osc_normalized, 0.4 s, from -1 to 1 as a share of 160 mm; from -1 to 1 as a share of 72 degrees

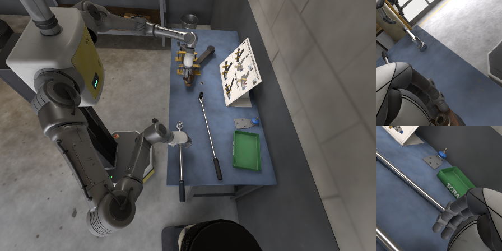R 486 -227 145, 0 0 -100, 99 17 0, 43, tips 14 21 134, 25 81 135, 7 80 136, -11 81 131. L 569 344 94, 1 0 -100, 19 98 1, 23, tips 15 -31 134, 26 -71 135, 7 -71 135, -11 -44 71. Base. Camera 442 -614 1025, 10 49 -87, 99 -8 7

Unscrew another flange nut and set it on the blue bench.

[0.001, -0.002, -0.001, 0.000, 0.000, 0.000, 0.17, 0.000, 0.000, 0.000, 0.000, 0.000, 0.000, 0.000, 0.000, 0.000, 0.000, 0.000, 0.000, 0.006, -0.005, 0.007, -0.003, 0.002, -0.176, 0.55, 0.000, 0.000, 0.000, 0.000, 0.000, 0.000, 0.000, 0.000, 0.000, 0.000, 0.000, 0.000, 0.000, 0.000, 0.001]
